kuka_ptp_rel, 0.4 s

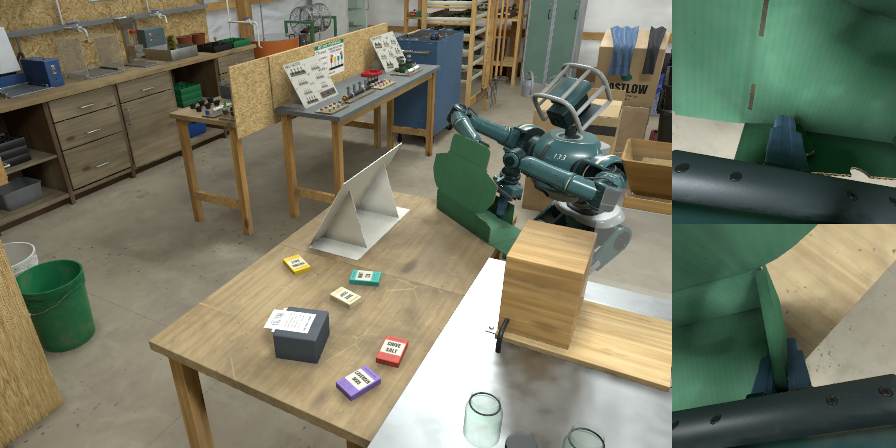R joints 118 25 -106 106 -97 73 -99, 506 -60 833, 51 1 -86, 2 -100 0, 9. L joints 105 42 -85 106 -75 93 -113, 434 137 844, 6 -12 -99, 1 -99 12, 0. Torso joints 147. Base. Camera 1579 1504 1696, -31 -83 -46, -93 37 -4

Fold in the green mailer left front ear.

R: GRIP(0.1)
L: PTP_REL {A1 3.05, A2 0.57, A3 0.80, A4 -4.45, A5 2.12, A6 2.22, A7 -3.97}
L: GRIP(0.2)
